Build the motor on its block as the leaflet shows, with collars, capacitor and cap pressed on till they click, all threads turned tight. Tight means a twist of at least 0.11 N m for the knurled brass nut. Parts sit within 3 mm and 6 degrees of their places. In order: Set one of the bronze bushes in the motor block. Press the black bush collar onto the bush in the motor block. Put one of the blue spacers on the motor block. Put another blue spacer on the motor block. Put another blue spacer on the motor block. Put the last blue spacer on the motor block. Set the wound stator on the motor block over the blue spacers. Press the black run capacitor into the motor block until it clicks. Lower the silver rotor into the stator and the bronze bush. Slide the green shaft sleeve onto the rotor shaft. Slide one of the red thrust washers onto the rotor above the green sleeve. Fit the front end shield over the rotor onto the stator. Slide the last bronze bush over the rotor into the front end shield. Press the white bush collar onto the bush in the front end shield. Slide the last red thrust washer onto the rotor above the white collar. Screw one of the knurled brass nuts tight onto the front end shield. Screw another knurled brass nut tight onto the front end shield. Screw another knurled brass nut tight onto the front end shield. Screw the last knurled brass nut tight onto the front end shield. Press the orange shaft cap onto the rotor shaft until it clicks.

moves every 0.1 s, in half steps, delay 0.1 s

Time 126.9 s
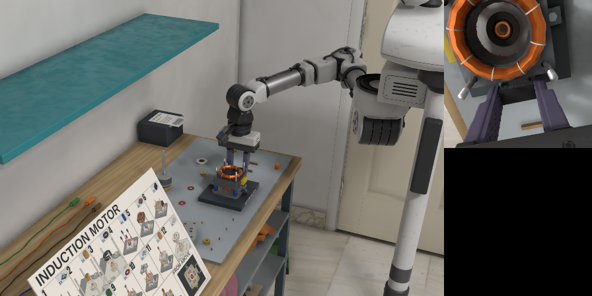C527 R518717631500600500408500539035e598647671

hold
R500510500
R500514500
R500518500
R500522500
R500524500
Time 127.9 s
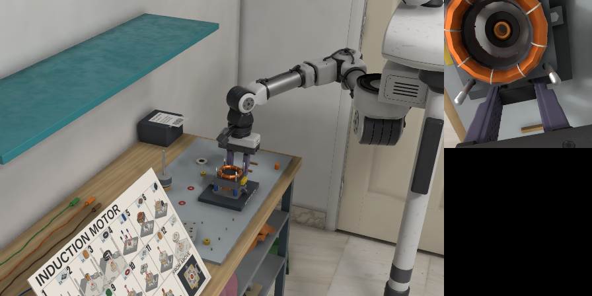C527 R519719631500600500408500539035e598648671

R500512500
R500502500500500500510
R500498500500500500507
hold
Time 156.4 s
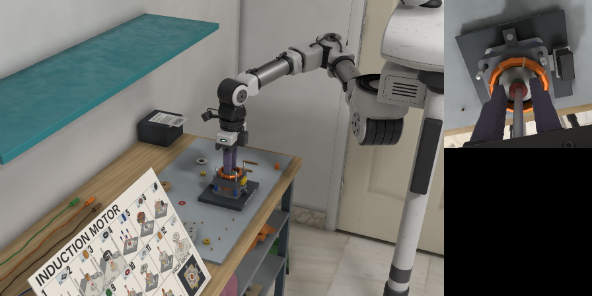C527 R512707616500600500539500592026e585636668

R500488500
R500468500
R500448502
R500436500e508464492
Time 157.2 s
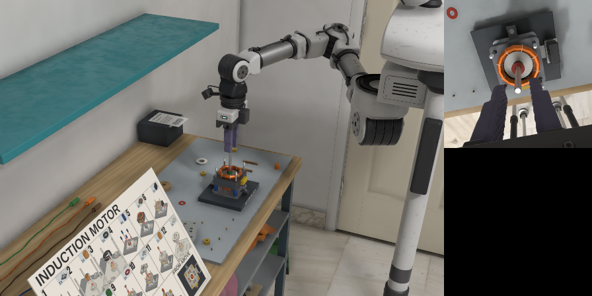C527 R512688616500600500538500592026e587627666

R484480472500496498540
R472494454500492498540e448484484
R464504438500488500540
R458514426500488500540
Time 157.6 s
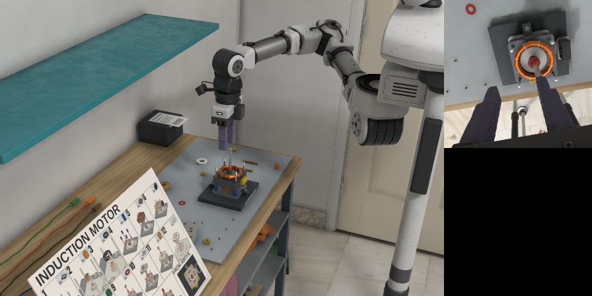C527 R507686607500600500533500594054e577624663

R454526418500486500538
R452540416500486500500
R452548418500486502500e410518460
R452554418500486502500e412520454
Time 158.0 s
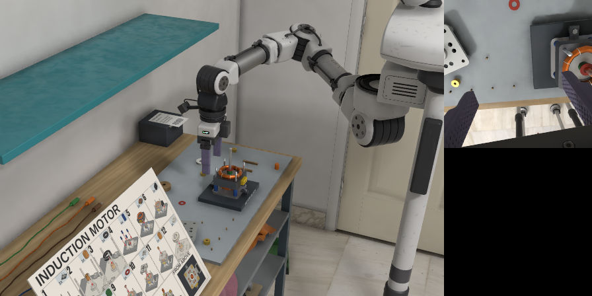C527 R496693590500600500524499597092e557627656

R454556418498486500500e414528450
R452560418498486500500e418534448
R454558424500486502500
R460554430500488502500
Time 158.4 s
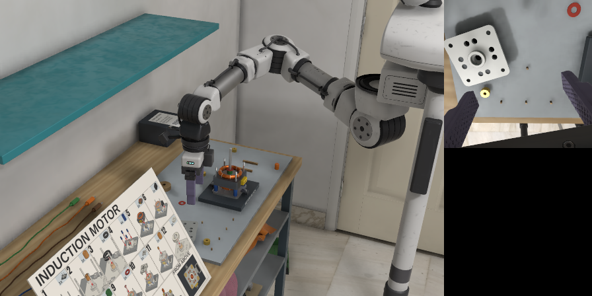C527 R486706573500600500513500599092e539634644

R470548446500490500500
R480542466500494500500
R488530482498496502500
R496516492
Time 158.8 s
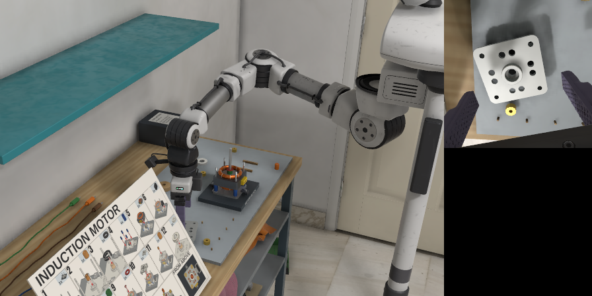C527 R481715564500600500508500600092e531640638

R500506498
R500502500
hold
hold
R494506500e496496494
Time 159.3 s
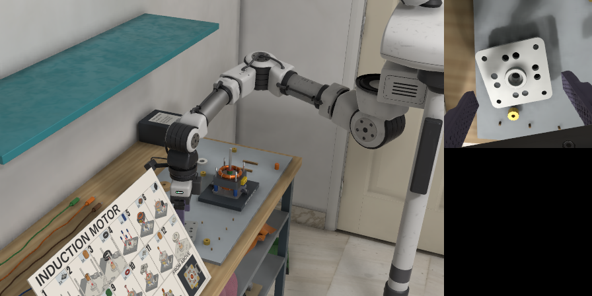C527 R481716564500600500508500600092e531641638

R490516498
R492532498
R498542500
R500534500
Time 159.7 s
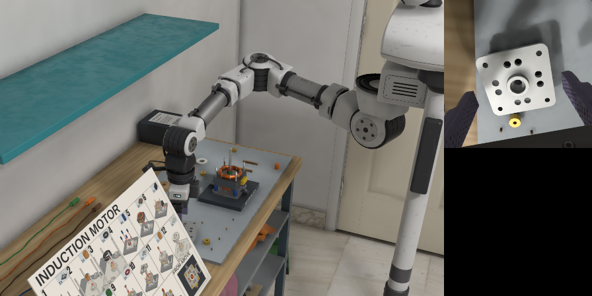C527 R480721564500600500508500600092e530644636

R500520500
R500510500
hold
hold
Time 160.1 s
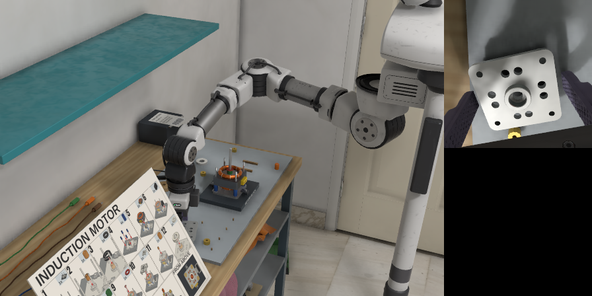C527 R480725564500600500508500600092e530646636

R500498500500500500474
hold
hold
hold
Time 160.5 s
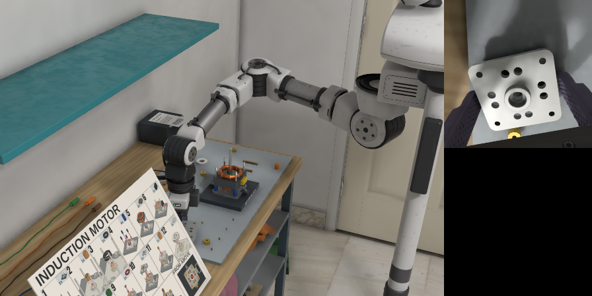C527 R480724564500600500508500600078e530645636

hold
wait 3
R500482500
R502460502e504474500
R506442508e512464508
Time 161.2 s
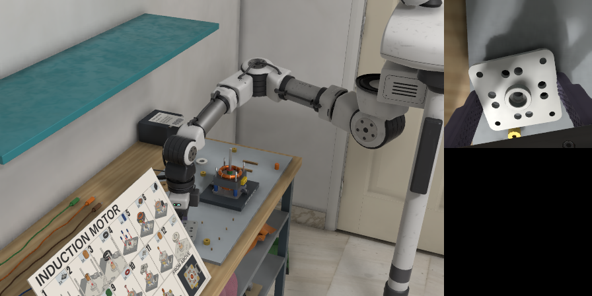C527 R480721564500600500508500600078e530643637

R512434520500502500500e522462518
R522428538500506500500e536456530
R534426556500510500500
R542430568500512500500
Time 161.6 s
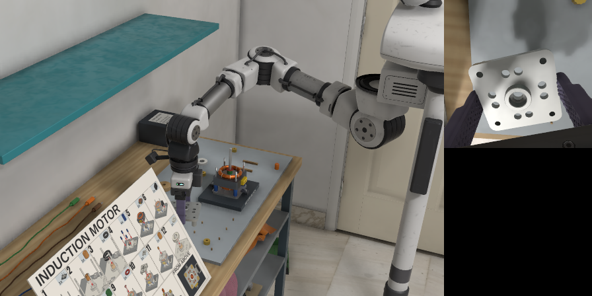C527 R483708570500600500511500599078e538634643

R548434578500514498500
R548436582502516498500e582464552
R550436584502516498500e590460548
R550440582500514500500e592466542
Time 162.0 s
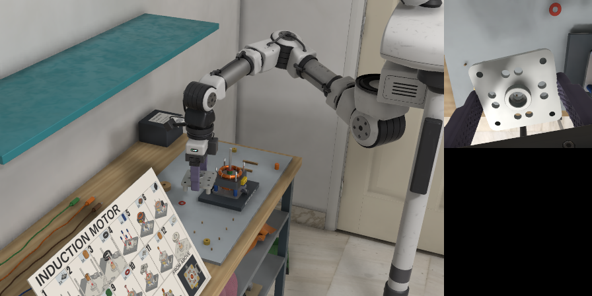C527 R495692588500600500523500597078e556627655

R550446582500514500500e594476540
R550460582500514498500e592488536
R548474582500514498500e590494530
R544490574500514500500e582500524
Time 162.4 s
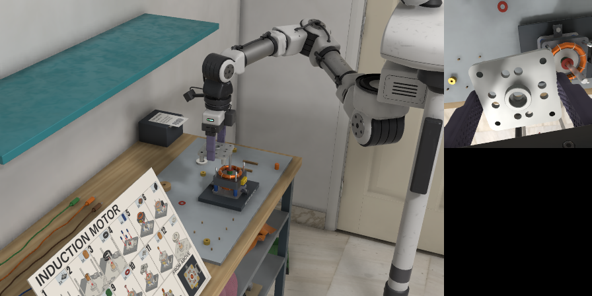C527 R504683603500600500531500595078e576623663

R538498564502512500500e568504518
R526508544502508500500e546506512
R516516528e528508508
R506526512500502498500e510512506
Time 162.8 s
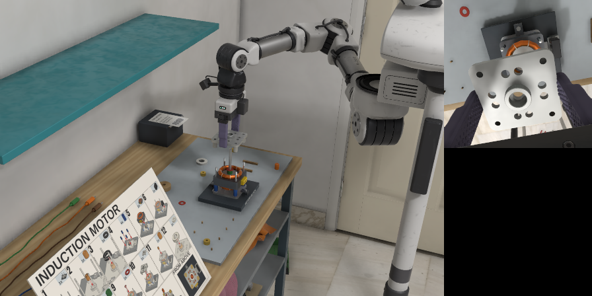C527 R511684615500600500538500592078e587625666

R502530504e500512504
R500522500
R500510500
R500504500
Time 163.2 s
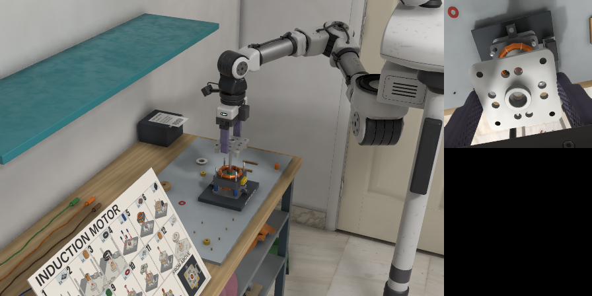C527 R512689616500600500539500592078e587627666

hold
hold
hold
R500500498
R498504498
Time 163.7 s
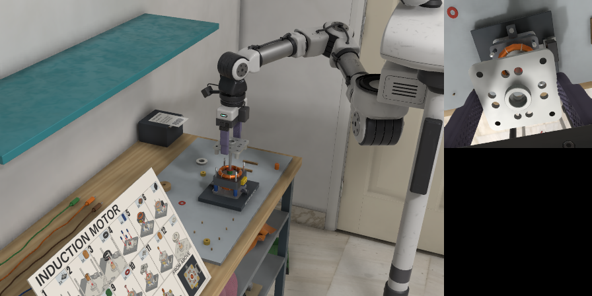C527 R512689616500600500539500592078e587627666

R498512500
R500522500
R500532500
R500536500
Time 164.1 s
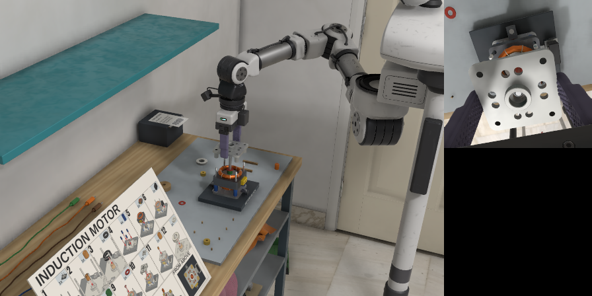C527 R512694616501600500539499592078e586629667

R500534500
R500526498
R500520500
R500514500
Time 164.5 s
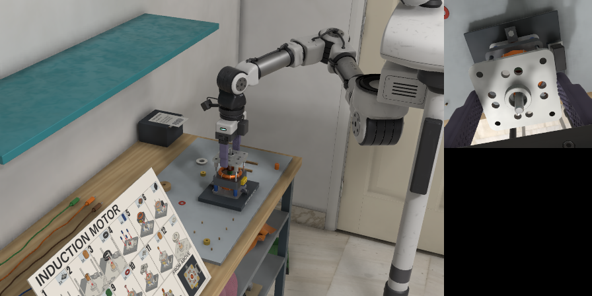C527 R512700616501600500539499592078e585632668

hold
hold
hold
R500520500e500504502
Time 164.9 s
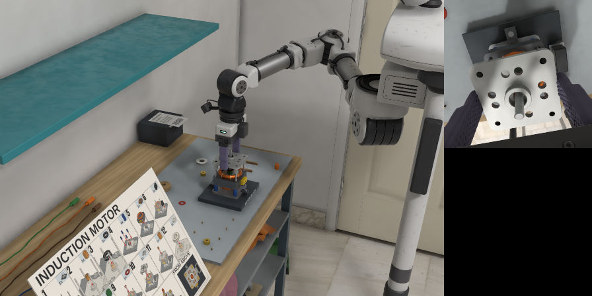C527 R512701616500600500539499592078e585633668

R500538500e498512504
R500536500e498514504
R500520500e498510502
Re502504502
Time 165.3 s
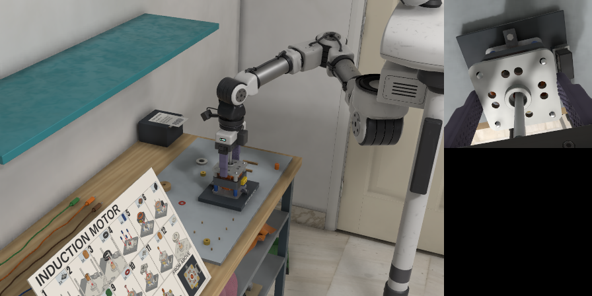C527 R512707616500600500539500592078e584635668

R500504500500500500500
hold
hold
R500500500500500500500
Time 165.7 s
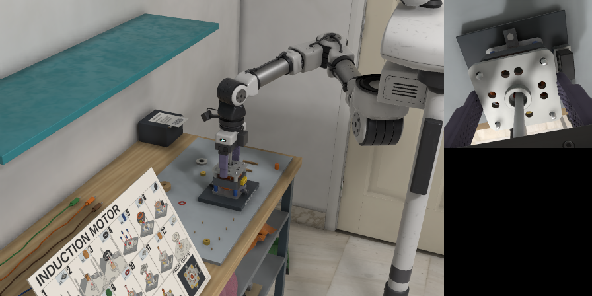C527 R512707616500600500539500592078e584636668

hold
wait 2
R500500500500500500510
R500500500500500500506
hold
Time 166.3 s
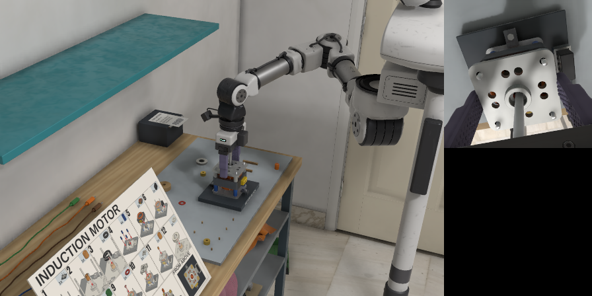C527 R512707616500600499539501592078e585636668

hold
hold
hold
R500496500
